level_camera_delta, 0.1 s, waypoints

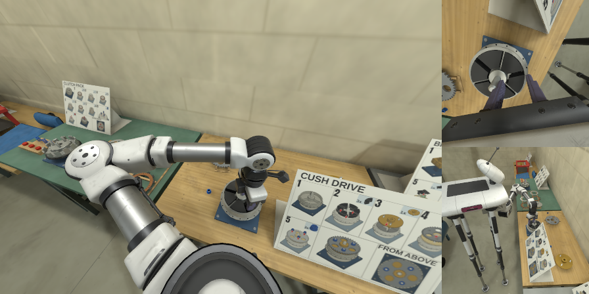R 90 470 245, 0 100 0, 20 0 -98, 44. Base. Camera 1467, 0 68 73, 100 0 0

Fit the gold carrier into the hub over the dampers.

R504463508500501500499 B500500500
